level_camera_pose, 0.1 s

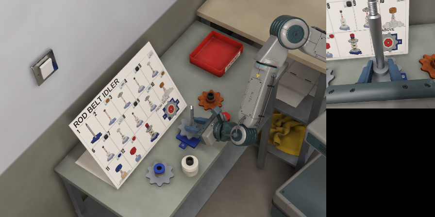R 4 1554 1085, -74 43 52, 58 0 82, 33. Camera 1621, -5 80 60, 100 6 0
R501888521426543552558500582033

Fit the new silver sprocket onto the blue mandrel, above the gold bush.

R501892521429543555561500579022
